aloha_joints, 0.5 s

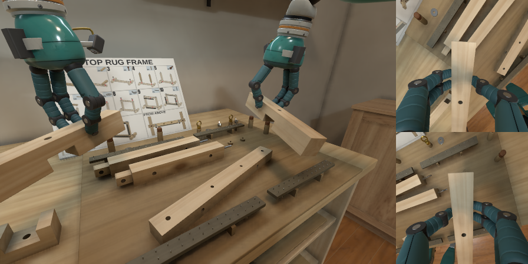R joints 79 63 -55 81 86 -85 123, 580 -284 158, 15 11 -98, 2 -99 -11, 29, tips 0 -22 144, 12 24 146, -12 24 146. L joints 119 51 -108 96 112 -61 112, 499 107 161, 5 -6 -100, -60 -80 2, 29, tips 0 23 145, 12 -23 146, -12 -23 146. Torso joints 470. Base. Head -13 22. Camera 198 -21 257, 90 -20 -38, -22 -98 0
[2.076, 0.891, -1.892, 1.668, 1.957, -1.069, 1.963, 0.23, 0.000, 0.023, 0.145, 0.012, -0.023, 0.146, -0.012, -0.023, 0.146, 1.374, 1.095, -0.965, 1.412, 1.501, -1.484, 2.150, 0.23, 0.000, -0.022, 0.144, 0.012, 0.024, 0.146, -0.012, 0.024, 0.146, 0.470, 0.000, 0.000, 0.000, -0.220, 0.390]

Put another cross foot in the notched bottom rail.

[2.077, 0.891, -1.892, 1.669, 1.958, -1.072, 1.964, 0.11, 0.000, -0.019, 0.119, 0.012, 0.016, 0.126, -0.012, 0.016, 0.125, 1.373, 1.097, -0.964, 1.414, 1.502, -1.485, 2.152, 0.11, 0.000, 0.019, 0.119, 0.012, -0.014, 0.127, -0.012, -0.014, 0.126, 0.470, -0.015, 0.085, 0.107, -0.220, 0.390]
